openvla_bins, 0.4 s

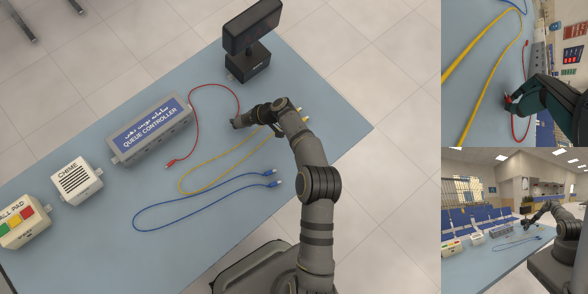R 60 -86 1280, -14 -11 98, -96 27 -11, 0, tips 13 31 104, 13 50 106, 5 37 58. Base. Camera 1183, 0 -35 -94

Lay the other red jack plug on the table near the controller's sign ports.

129 126 118 128 128 128 0 128 124 130 127 132 130 128 128 126 128 128 128
